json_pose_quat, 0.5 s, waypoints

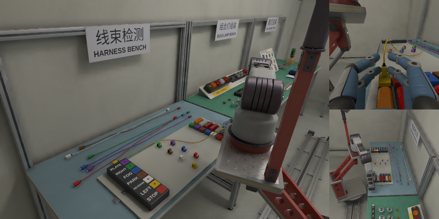R 279 -329 878, 35 93 -4, 94 -35 -1, 16, tips 18 -16 146, 18 16 147, -18 14 147, -18 -14 147. Base. Camera 236 792 1527, 33 -84 -44, -93 -38 3
{"arm": {"position": [0.279, -0.329, 0.878], "rotation": [0.395, -0.596, -0.409, -0.568], "gripper": 0.016, "thumb": [0.018, -0.016, 0.146], "index": [0.018, 0.016, 0.147], "middle": [-0.018, 0.014, 0.147], "ring": [-0.018, -0.014, 0.147]}, "base": [0.000, 0.000, 0.000]}

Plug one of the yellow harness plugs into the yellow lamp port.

{"arm": {"position": [0.277, -0.332, 0.878], "gripper": 0.008, "thumb": [0.018, -0.012, 0.146], "index": [0.018, 0.010, 0.146], "middle": [-0.018, 0.012, 0.147], "ring": [-0.018, -0.012, 0.146]}}
